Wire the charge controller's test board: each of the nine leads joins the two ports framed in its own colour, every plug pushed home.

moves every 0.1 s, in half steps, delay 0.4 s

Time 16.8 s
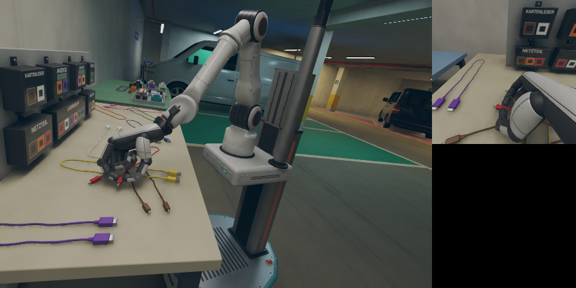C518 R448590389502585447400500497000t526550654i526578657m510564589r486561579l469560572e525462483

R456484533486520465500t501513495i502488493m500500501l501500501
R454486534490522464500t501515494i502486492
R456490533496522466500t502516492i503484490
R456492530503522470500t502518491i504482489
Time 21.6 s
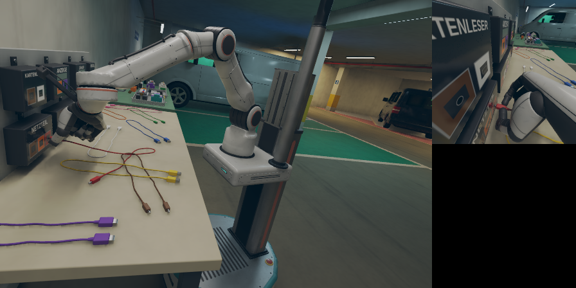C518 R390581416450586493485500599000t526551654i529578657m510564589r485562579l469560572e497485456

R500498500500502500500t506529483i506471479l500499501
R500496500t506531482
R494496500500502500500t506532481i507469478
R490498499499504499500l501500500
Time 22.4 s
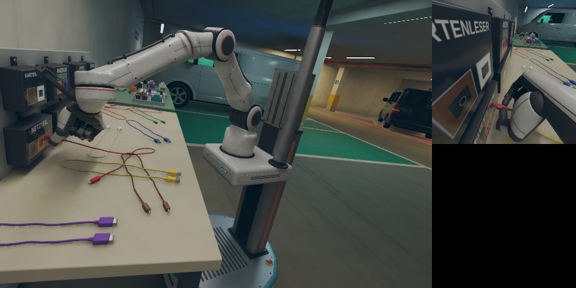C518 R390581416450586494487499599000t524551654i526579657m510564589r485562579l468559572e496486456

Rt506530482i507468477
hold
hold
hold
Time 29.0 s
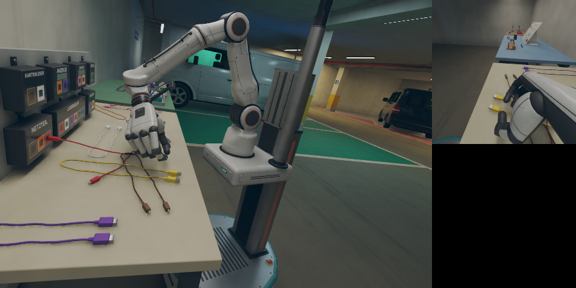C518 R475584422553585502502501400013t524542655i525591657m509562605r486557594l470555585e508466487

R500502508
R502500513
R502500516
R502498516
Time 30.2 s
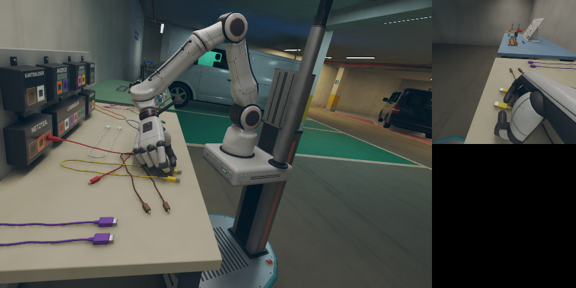C518 R479592425553585501500500400013t524542655i525591657m509562605r486557594l470555585e506467487

hold
hold
Ri500496501
Ri500496501
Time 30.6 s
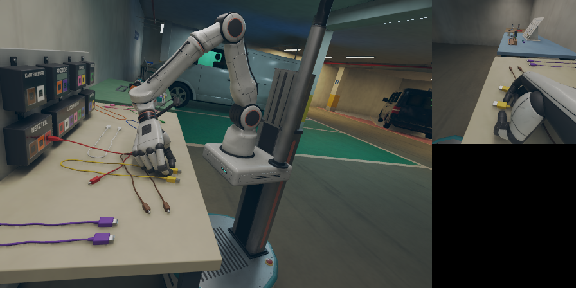C518 R478594424553585500500500400012t525542654i525590655m509562605r486557594l470555585e505468486

Rt498502500i500496501
Rt498503500i500496501
Rt499502499i500498499
Rt499509496i501491496m500500496r500500496l500501497
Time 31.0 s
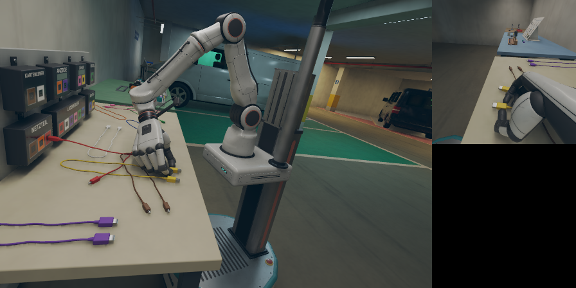C518 R478594424552585501500500400005t526547655i526586656m509562605r486557594l470555585e505468486

Rt500517492i502485492l501500496
Rt500518492i503483492m500500495r500500496l501501496
Rm500500495r500500496l501501496
Rr500500496
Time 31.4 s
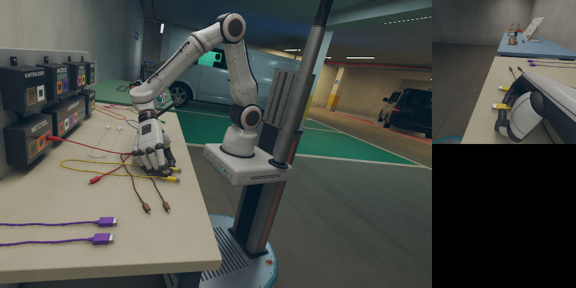C518 R478594424552585500500500400003t526548654i526583656m509562605r486557594l470555585e505468486

Rt500518492m500500496r500500496l501501497
Rm500500496r500501496l500501497
R503500503
R501490501i503483491m500500496r499501496l500501497
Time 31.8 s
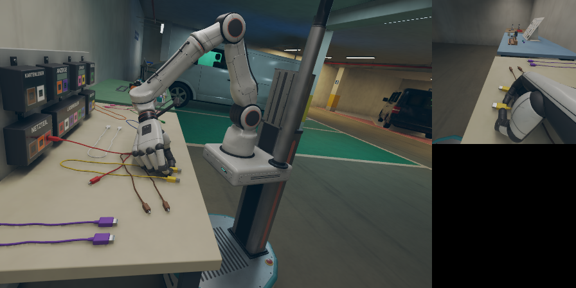C518 R478594424552585500500500400001t526549654i526582655m509562600r486557589l470556580e505468486

R500476500t501519491m500500496r499501496l500501497
R500462500t501515493i503485493m500501496l500501497
R491450516497506503500t500510495i502489495m500501496r500501497l500501497
R473440543495514509500t500508496i502491496m500502498r500502498l500501498
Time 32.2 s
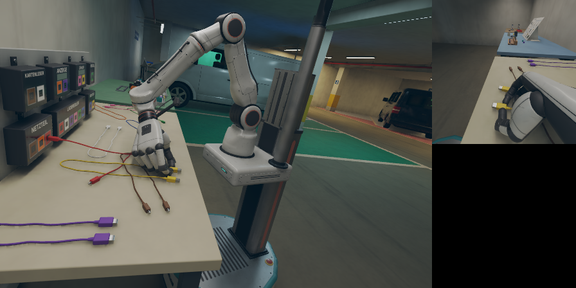C518 R478594424553585500500500400001t526550654i526582656m509562594r486558584l470558576e505468486

R455444568495524511500
R444460580497530509500t500510495i502490495r499502500
R440474584500530506500t500512495i502488494l500500501
R438484587502530504500t500514494i502486493
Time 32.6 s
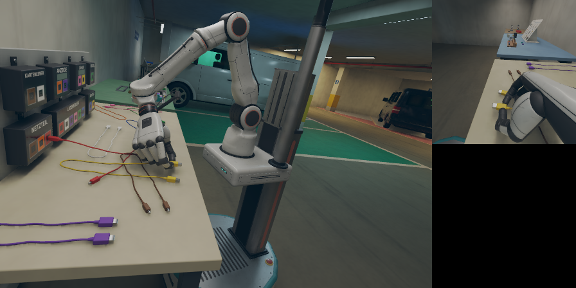C518 R476585427551586498497499400001t526550654i526582656m509563589r486559580l469559572e513464492

R436488588502528504500t501516493i503484492
R435490587502526504500t501518492i503483491
R435492587503526506500t502519491i504482490
R436496585504524504500
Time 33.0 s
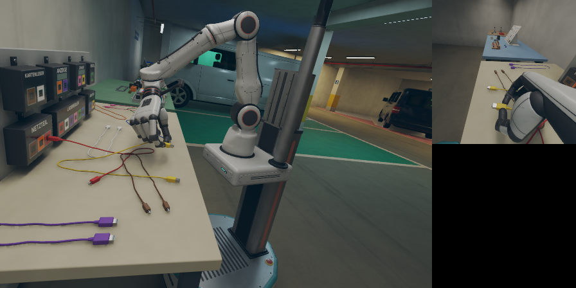C518 R465578441544589486478496403002t526550654i526582656m509564589r486561579l469560572e520461498

R439496583503530503500
R443498578500538503500
R447498574500544503500
R450498571501550501500
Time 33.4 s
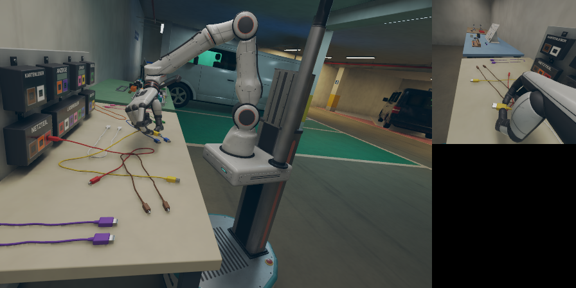C518 R451575459537590476457494410001t525550655i526582657m509564589r485561579l468560572e520461503

R451500567500550500500
R454502564500550500500
R454500564500552500500t504519490
R455500562500550500500
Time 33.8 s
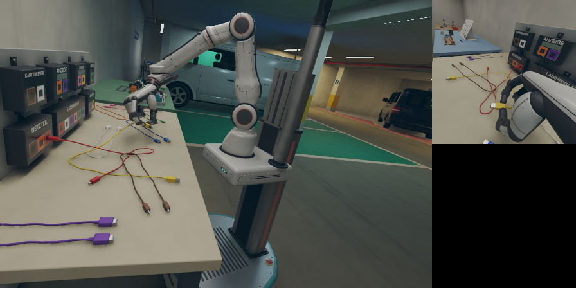C518 R437574476528590467434493425001t525551655i533581657m509564589r485561580l468560572e519461507

R452502562499550501500
R451502561497552500500
R455502559497552500500
R454502558499550499500
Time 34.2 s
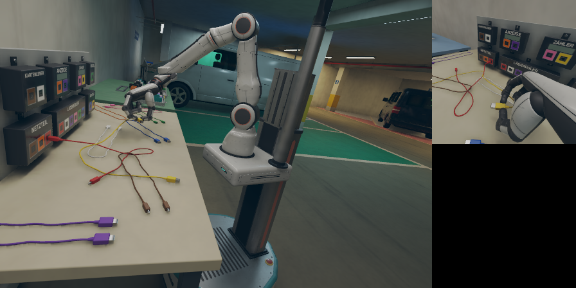C518 R426574490514589457410493456001t525551655i533581657m509564589r485561580l468560572e523461509

R452502559499550499500t505519490i497482489
R451502558497552500500
R452502557496552499500
R451504555496550499500
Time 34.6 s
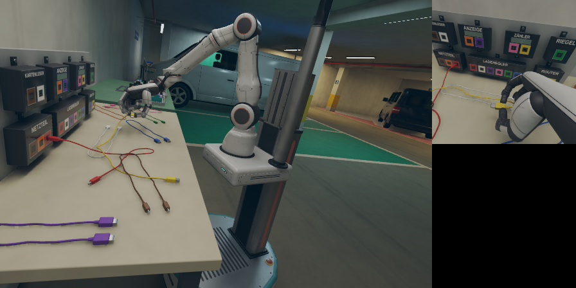C518 R413575505495587452400493498001t525551655i533581657m509564589r485561580l468560572e524460509

R449504554496552499500
R449504554496552499500
R444502554499552499500t505519490
R435502557504550498500
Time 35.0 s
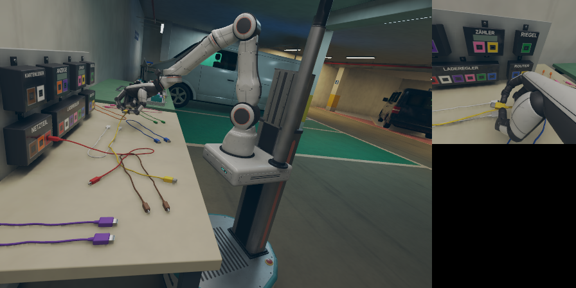C518 R402575518479586453406496535001t526550655i533581656m509564589r485561580l468560572e522461510

R434502556508548497500
R438502549508544497500
R443500537506542497500
R450500530500540500500
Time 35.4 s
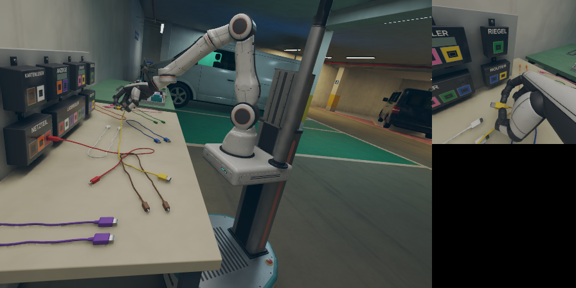C518 R391576529465584459423499564001t527550655i533581656m509564589r485561580l468560572e518462510

R454502523497540503500t505520490i496481489
R458504515494538503500
R462506508496534502500
R470508502497524503500
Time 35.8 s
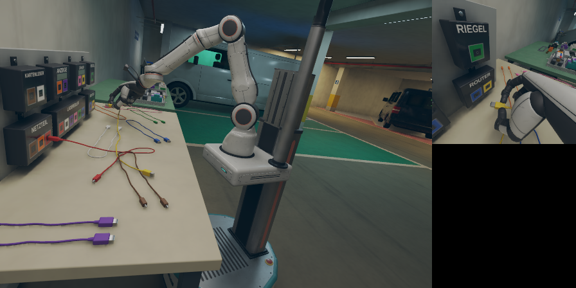C518 R376578542456587477451499587001t528550655i533581656m509564589r485561580l468560572e505466510

R482504499497516503500
R490500499
R497498500
R500498500501502501500t505518491i496483490l501500500
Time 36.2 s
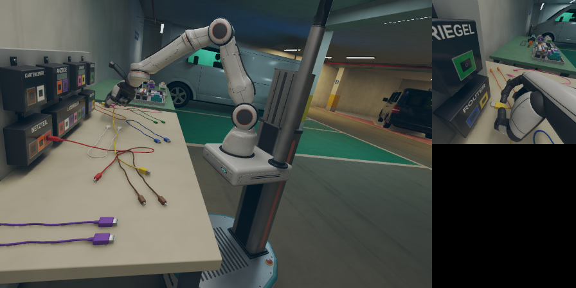C518 R367579546450586485474502597001t528550655i534581657m509564589r485561580l468560572e498470510

Rt503514493i495487492m500500499r500501499l501500499
R501498499500500500500t500509496i494492496r500501498
R503498500r500501499
Ri500493497
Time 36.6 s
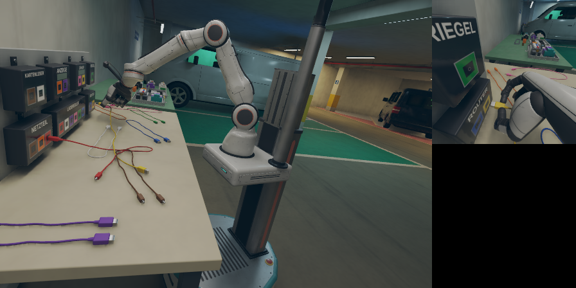C518 R364580546448585488481503598001t528550655i534581657m509564589r485561580l468560572e494472509

Rm500500501l501500501
hold
hold
hold
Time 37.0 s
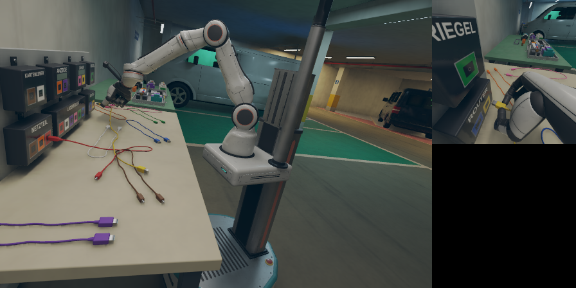C518 R364580546448585488482503598002t528549655i526581656m509564588r486561578l468560571e494472509

hold
R504498498
hold
hold
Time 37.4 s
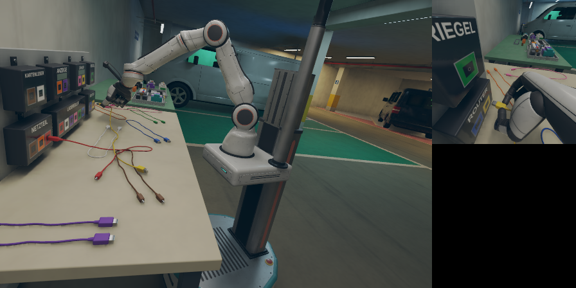C518 R364580546448585488482503598002t528550655i526581657m509564589r486562579l469560572e494472509

hold
hold
R498498496504492501500
R496500496511486502500
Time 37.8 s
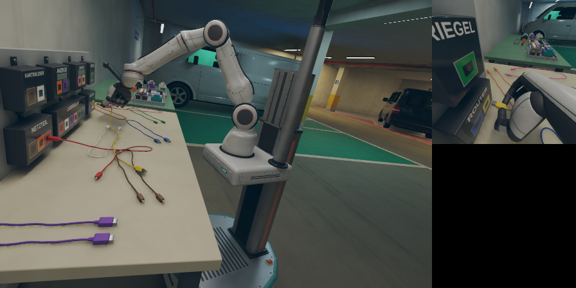C518 R365580546448585488482503598002t528550655i526581657m509564589r486562579l469560572e494472509

R496502496513484504500t500510495i501492496
R494502495511486505500t501512494i502490495
R493500496507492504500t501514493i502488494
R491498495t501516492i502487493
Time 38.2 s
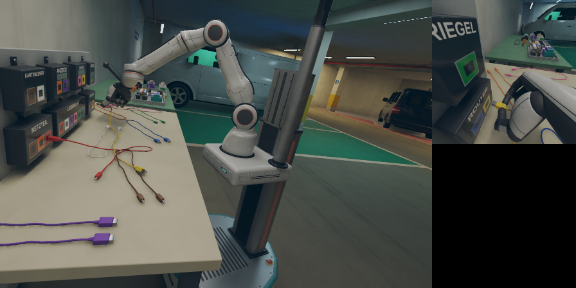C518 R364580545448585488479501598002t528550655i526581657m509564589r486562579l469560572e494472509

R493498496
R494496497t501511495i502492496m500500499l500500499
R491496497t501509495i501493497
R491496497l501500500
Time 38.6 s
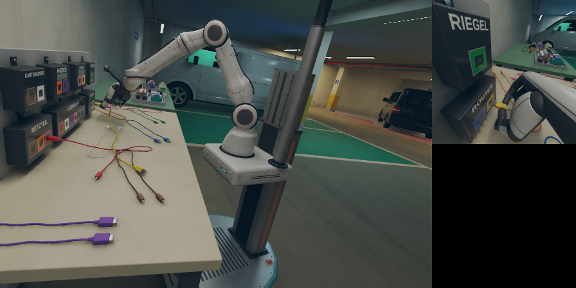C518 R362581545447584490470493595002t527550655i526581656m509564589r486562579l469560572e494472509

R493498496t502511495i502491496m500500501
Rt503513494i502489495
Rt502514494i503487494
Rt502516493i503485492l500499501
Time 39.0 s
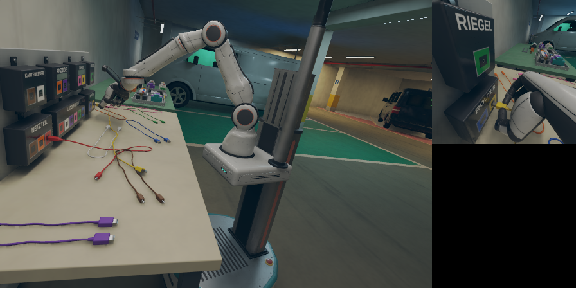C518 R360581544447584490470493595002t526550654i526582656m509564588r486562579l468560571e493473509

Rt502518492i503483491
Rt502518491i502482490
hold
hold
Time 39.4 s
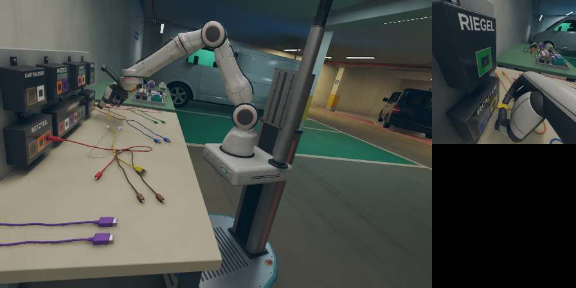C518 R360581544447584490470493595001t526550654i526582657m509564589r486562579l469560571e492473509

hold
hold
R508498500
R517498502
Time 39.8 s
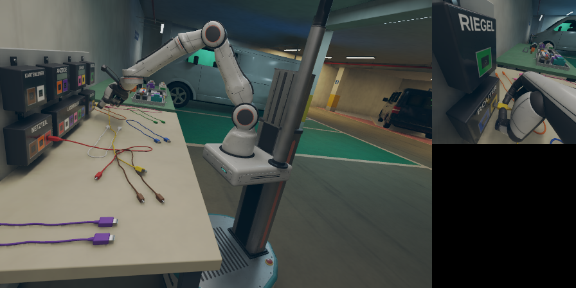C518 R360581544447584490470493595001t526550654i525582657m509564589r486562579l468559572e492473509

R514498502t502517492i504484491
R507496501t501512495i502488494m500500499l501501499
R503498500t501508497i502492496
Ri500491496
Rl501500500
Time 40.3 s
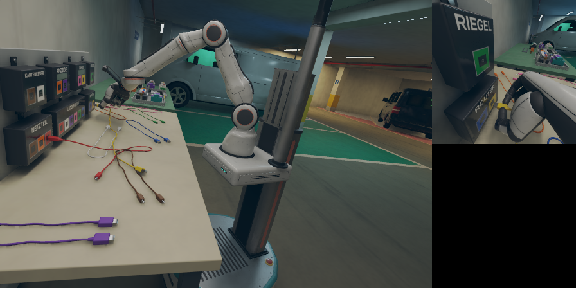C518 R362581544447584490470493595001t527550654i526582657m509564589r486562579l468559572e493472509

hold
hold
R497494500492512500500
R493492499484520499500
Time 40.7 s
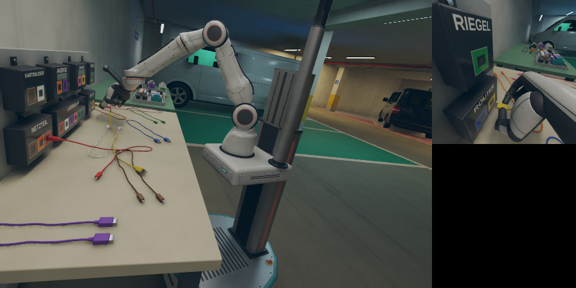C518 R362581544447584490470493595001t527550654i526582657m509564588r486562579l468560571e494472509

R493494496489514498500t500509496i502491495m500500501l500499501
R493496496t500511495i502489494
R491498497t501513494i503487493
R491498497500500500500t501512495l501500500
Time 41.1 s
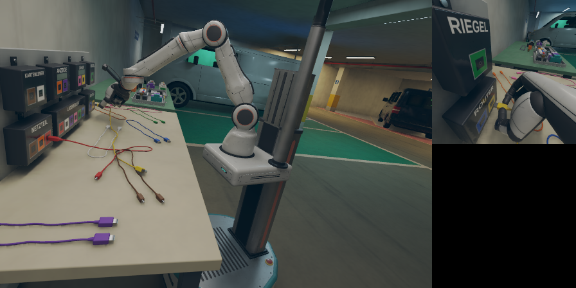C518 R361580544446584489478499597001t527550654i526582657m509564588r486562579l469560571e493473509

Rt501509496i502490495m500500499
Rt501511496i501488494
Rt501513495i501487493
Rt502515494i503485492m500500501
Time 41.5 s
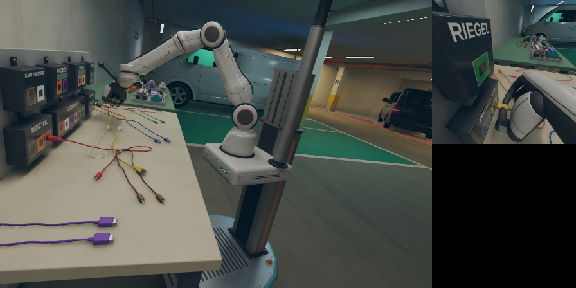C518 R359580544447584489480500598001t526550654i526582657m509564589r486562579l468559572e491474508

Rt502516493i503483491
Rt502518491i504482489
hold
hold
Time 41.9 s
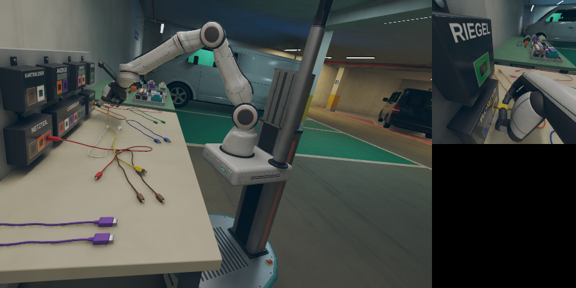C518 R359580544447584489480500598001t526550654i526582657m509564588r486562579l468559572e491474508

R497498497501498501500t503526486i503474483r500499501l501500501
R494500497503496500500t505529483i503471481
R491500495503498500500t505530483i503470480
R490500493500502500500t506531482i506470480r500501499
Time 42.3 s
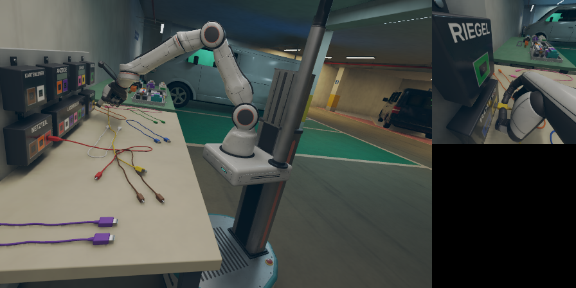C518 R359580544447584489480501598001t526551654i529582656m509564589r486562579l468559572e491474508

R488500492500504500500
R488500492
R486502492500502500500
R483502492500502500500
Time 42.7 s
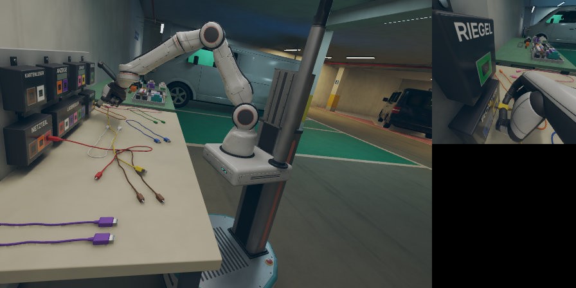C518 R358580543447584489480500598001t525551654i526582657m509564589r486561580l469559573e490475508

R481500491t505531482
R481500491
R487498493
hold
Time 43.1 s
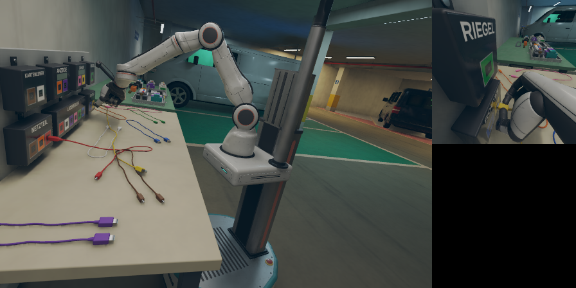C518 R357580543447584491483500598001t525551654i526582657m509564589r486562579l469559573e489475508

hold
R496498496
R503498497t504524487i505476486
R504496498t501508496i502491496
R506496497t500499500i500501500
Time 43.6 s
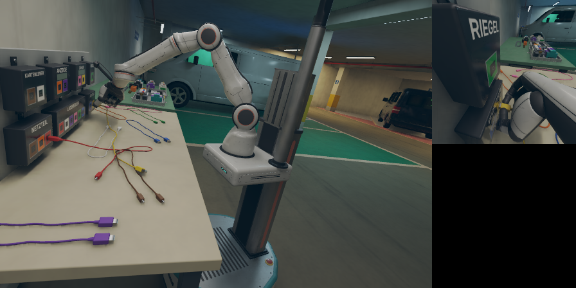C518 R355581543447584491483500599001t524551654i525582657m509564589r486562579l469559573e488477508

R514494500t500498500
R523492505500496497500t499498500i499502500
R530492509498494496500t500498499i500502499
R529496510498494496500t500495499i500505499m500499502r500499502l500499502
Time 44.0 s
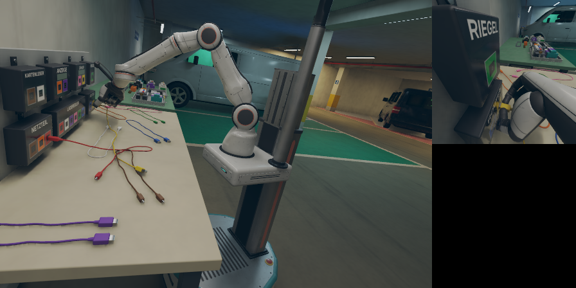C518 R356580543447584491482500598001t524551654i526582657m509564589r486562579l469559573e488476508

R517496508t500495500m500499508r500500505l500500504
Rt500497501m500497511r500498506l500498504
R501498499t500500501i499500500m500498511r500497509l501498508
Rm500500508r500497507
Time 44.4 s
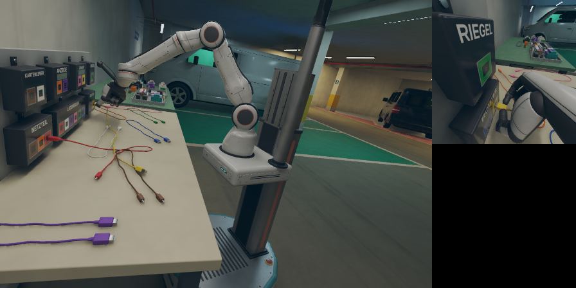C518 R360580544448585489480500598005t524548654i525585657m509564589r486562579l469559573e491474508

Rm500500503r500500504l501500504
Rm500501503r500500503l501500502
Rl501500502
hold
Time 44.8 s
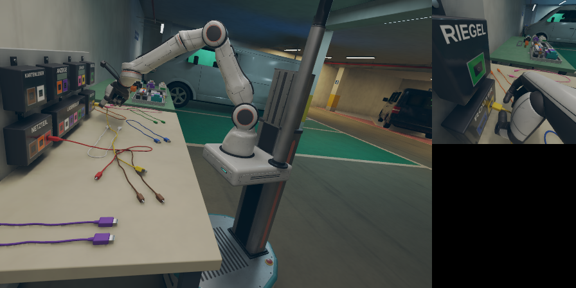C518 R362580545449585488479501598010t524544655i525589656m509561600r486559586l469557578e493473509

Rr500499502l500499501
R504502496l500499501
R505506494t500503500i500497500
Rt501505500i501495500
R501500501
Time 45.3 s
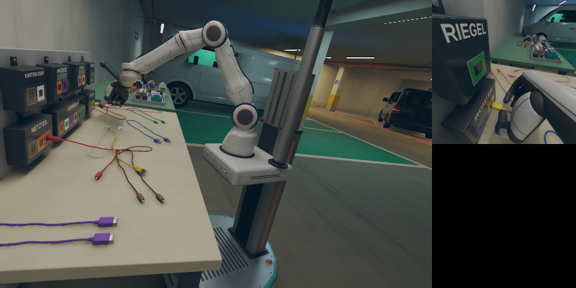C518 R362580545449585488479501598009t524545655i525589657m509562605r486558593l470556584e493473509

Rt500503500i501495500
R501498501t499502500i500495500
R501496501t499502500i500495500
R499496501501500501500t500503500i500495500
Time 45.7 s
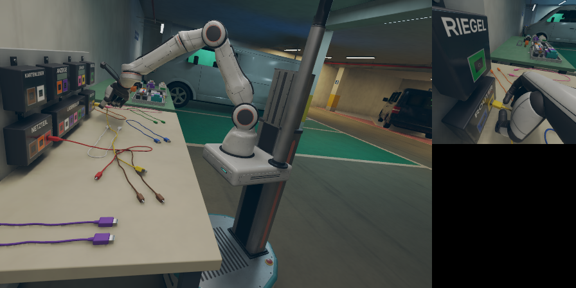C518 R362581544449585488479501598003t525549655i526585657m509562605r486557594l469555585e493473509

R494496500t501499500i501495500
R491496497500502500500t501505497i501494497r500500499
R486496495500504500500t503518490i503484489m500500496r500500496l501501497
R484498493500504500500t506531482i506475481l501501496
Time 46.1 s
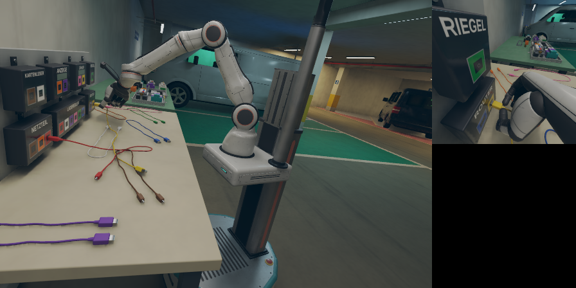C518 R362581544449585489479500598000t524551655i526580657m509562605r486557594l469555585e492473509

R483500495500504500500t507534480i506472480m500500495r500500496
R481496494i507471480m500500495r500500496l501501496
R484496491r500500496
R484496488501500501500m500500496r500501496l501501497
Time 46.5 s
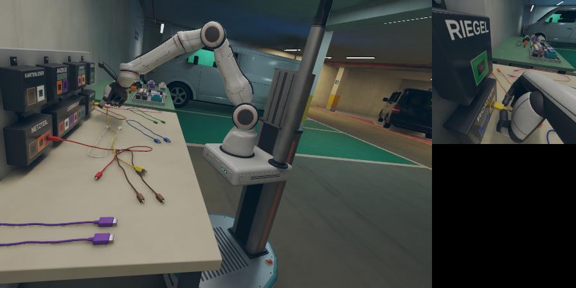C518 R360580544449585489481501598000t521549655i526579656m509562603r486557591l470556583e491474508

Rm500500496r500501496l500501497
R483496492
Ri507470479m500500496r499501496l500501497
Rm500500496l500501497
